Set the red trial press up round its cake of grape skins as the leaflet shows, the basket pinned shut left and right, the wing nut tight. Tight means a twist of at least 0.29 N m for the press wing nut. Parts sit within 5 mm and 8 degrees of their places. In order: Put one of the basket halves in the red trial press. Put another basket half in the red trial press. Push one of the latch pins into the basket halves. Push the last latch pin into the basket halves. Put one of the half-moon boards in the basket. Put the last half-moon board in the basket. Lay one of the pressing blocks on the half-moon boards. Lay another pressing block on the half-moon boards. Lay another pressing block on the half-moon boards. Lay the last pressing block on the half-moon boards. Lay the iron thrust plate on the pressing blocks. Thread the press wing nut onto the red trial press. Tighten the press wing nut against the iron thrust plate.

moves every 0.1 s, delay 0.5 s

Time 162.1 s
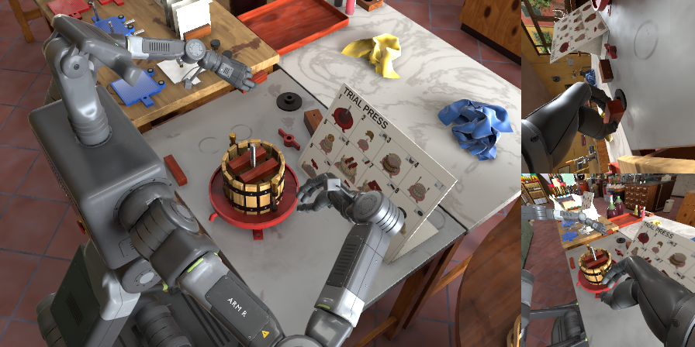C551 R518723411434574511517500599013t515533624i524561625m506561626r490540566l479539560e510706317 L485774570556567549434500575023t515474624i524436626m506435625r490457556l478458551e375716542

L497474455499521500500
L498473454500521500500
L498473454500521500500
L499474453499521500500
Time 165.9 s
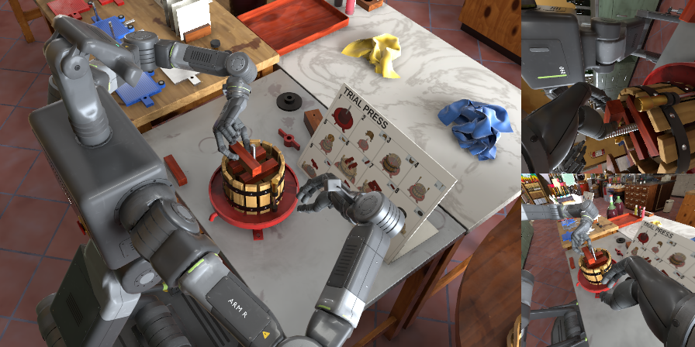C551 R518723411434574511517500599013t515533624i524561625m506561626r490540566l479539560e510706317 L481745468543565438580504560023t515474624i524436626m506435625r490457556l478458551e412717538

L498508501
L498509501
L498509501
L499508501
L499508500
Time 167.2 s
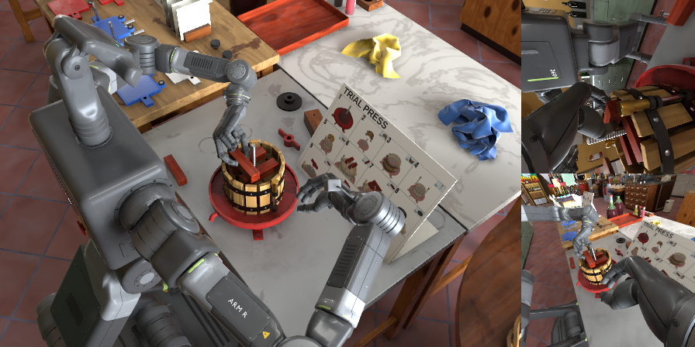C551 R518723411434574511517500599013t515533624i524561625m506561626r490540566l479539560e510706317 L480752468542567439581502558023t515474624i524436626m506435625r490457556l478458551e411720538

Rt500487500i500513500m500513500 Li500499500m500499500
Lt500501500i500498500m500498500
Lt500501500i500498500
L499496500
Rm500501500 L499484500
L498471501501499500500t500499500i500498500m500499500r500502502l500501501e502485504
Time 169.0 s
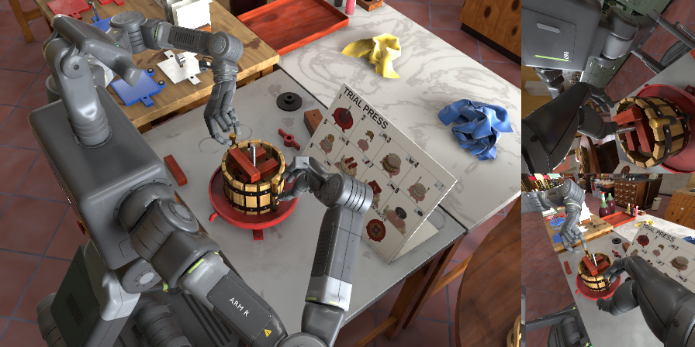C551 R507720422439578515528503596042t515518624i524575625m507576625r490540566l479539560e511706319 L475735474543584467560501580027t515475625i524432626m506432626r490460564l478461558e406705543

R458512539496510497500 L489494514504484513500
R459514539496509497500 L489493514504484513500
R460516538496509497500 L489493514503485513500
R460518537497509497500 L490494514503485513500
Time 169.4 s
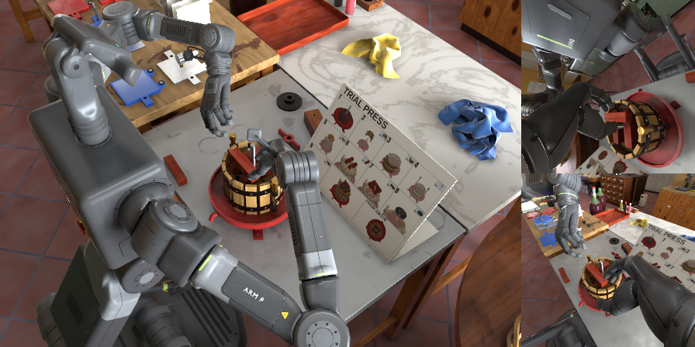C551 R491722438446582519540506591042t515518624i524575625m507576625r490540566l479539560e520713332 L471732480534592483541501591027t515475625i524432626m506432626r490460566l478461559e402699544

R460520536497509497500 L490494514502484514500
R460522535497509497500 L490494514501484514500
R461524535496509497500e477508570 L489494514500484514500
R462526534496509498500e478496563 L489495515500484513500
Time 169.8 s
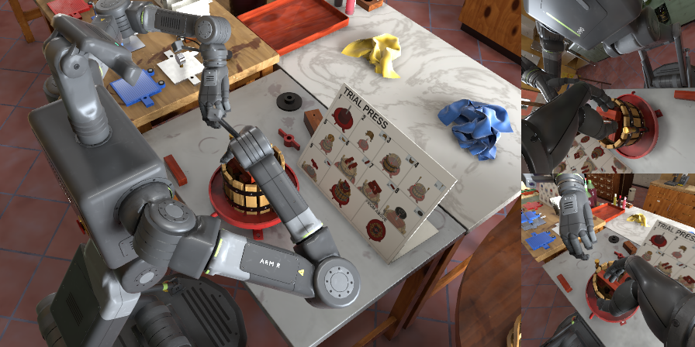C551 R475728453451585521552509585042t515518624i524575625m507576625r490540566l479539560e528720361 L466730486520598495520501598027t515475625i524432626m506432626r490460566l478461559e398694545

R463528533496509498500e475496557 L490495515499484513500
R465530532496508498500e469504550 L490495514498484514500e489494500
R466532530496508498500e465510543 L491495514497485514500
R467535529497508498500e465507538 L490495514497485513500
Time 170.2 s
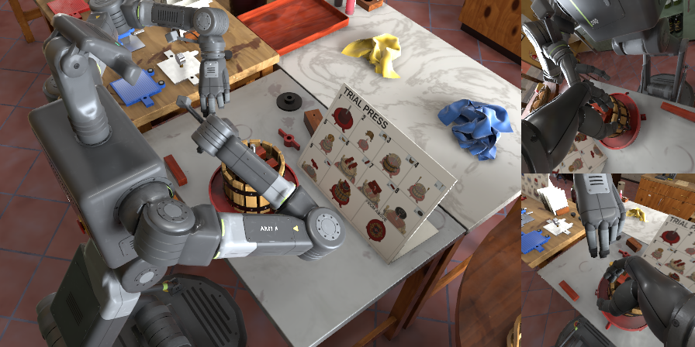C551 R460736468457587522562511578042t515518624i524575625m507576625r490540566l479539560e524725392 L462728492502600499499501600027t515475625i524432626m506432626r490460566l478461559e395691546

R469537527497508498500e466508531 L490495514496485513500
R472540525497508499500e465513525 L490495514496484513500
R475541522497507499500e462524516 L491496514495484513500
R478541519497506499500e459537505 L491497514494484512500
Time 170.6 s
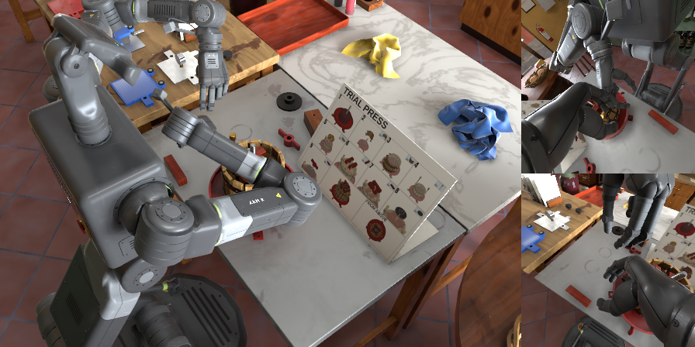C551 R446748482462590521570513570042t515518624i524575625m507576625r490540566l479539560e514726415 L457727498484599496477501597027t515475625i524432626m506432626r490460566l478461559e391690546

R483538514498505500500e461541495 L491496514493484511500
R488534509498504500500e467538490 L490497514493484511500
R494520504e480523492 L491497513492485511500
L491497513491485511500
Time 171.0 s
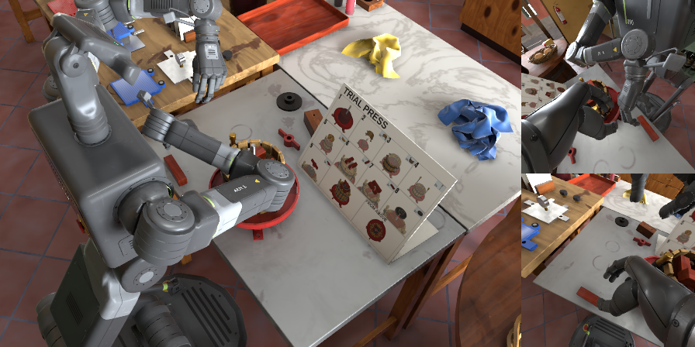C551 R434763493466592521578515561042t515518624i524575625m507576625r490540566l479539560e500729428 L453725504469594485457500590027t515475625i524432626m506432626r490460566l478461559e386689546

L492497512491485510500
R501499499 L493498511491485509500
L496499506494490506500
L498499502
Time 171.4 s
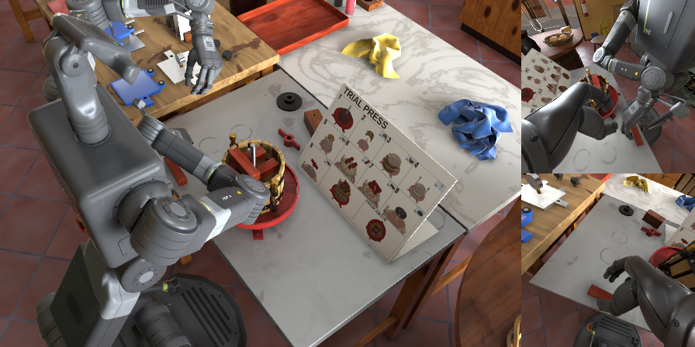C551 R428778498468593519581516556042t515518624i524575625m507576625r490540566l479539560e486743428 L449724510460586469439500579027t515475625i524432626m506432626r490460566l478461559e380689546

hold
hold
hold
hold
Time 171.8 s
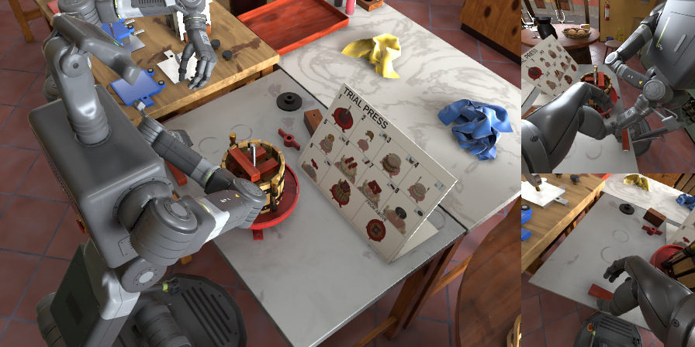C551 R428779499468593520582516555042t515518624i524575625m507576625r490540566l479539560e484746427 L446723514457575450424500565027t515475625i524432626m506432626r490460566l478461559e374691545

R501499499 L501499498
L502499497
hold
hold
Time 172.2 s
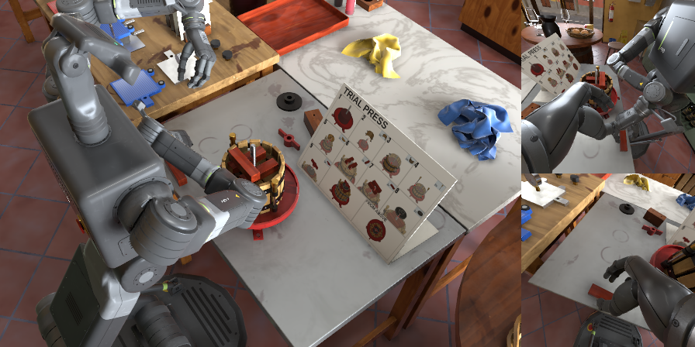C551 R428779498468593520582516555042t515518624i524575625m507576625r490540566l479539560e484746427 L445723514457575449423500564027t515475625i524432626m506432626r490460566l478461559e373691545

hold
hold
Re494508496
Re487516491
Re482521487
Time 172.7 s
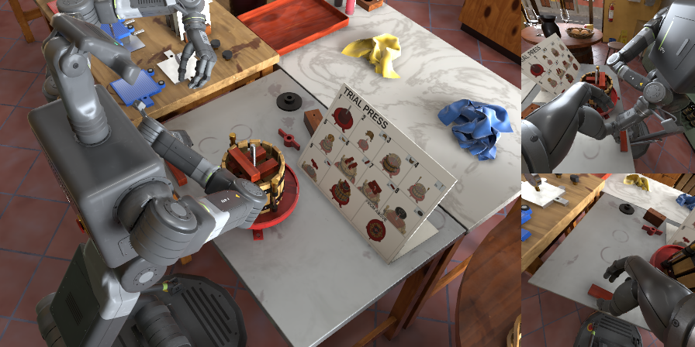C551 R428779498468593520582516555042t515518624i524575625m507576625r490540566l479539560e484746427 L446723514457575449423500564027t515475625i524432626m506432626r490460566l478461559e374691545

Re483518489
hold
hold
R501499499
hold
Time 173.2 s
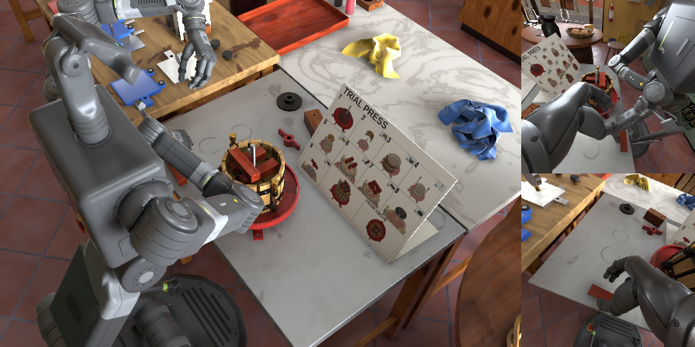C551 R428778499468593520581516556042t515518624i524575625m507576625r490540566l479539560e482749425 L446723514457575449423500564027t515475625i524432626m506432626r490460566l478461559e374691545

hold
R498509500
R496519501
R495525501 L500499499
R496523501
